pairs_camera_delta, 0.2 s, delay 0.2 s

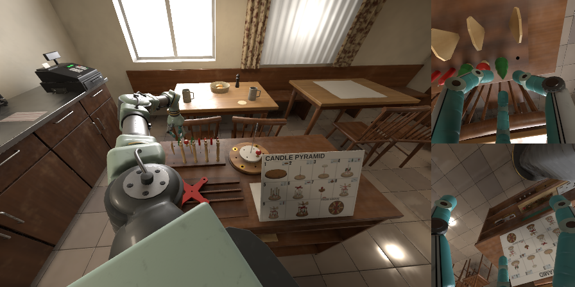R 429 239 151, 0 75 66, -56 -55 62, 142, tips 0 -82 147, 71 41 147, -71 41 147. L -233 -55 895, -5 71 70, -91 25 -33, 34, tips 0 25 147, 22 -12 147, -21 -13 147. Base. Head 56 41. Camera 671, 0 -75 -66

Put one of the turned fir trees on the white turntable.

R: position x=+0 y=+0 z=+0 rotation rx=+0.0 ry=-0.1 rz=+0.1 | L: position x=-1 y=+27 z=+24 grip=-1 thumb thumb_x=+0 thumb_y=+0 thumb_z=+0 index index_x=+0 index_y=+0 index_z=-1 middle middle_x=+0 middle_y=+0 middle_z=+0 | base forward=+0 left=+0 turn_left=+0.0 | head pan=-0.1 tilt=+0.0
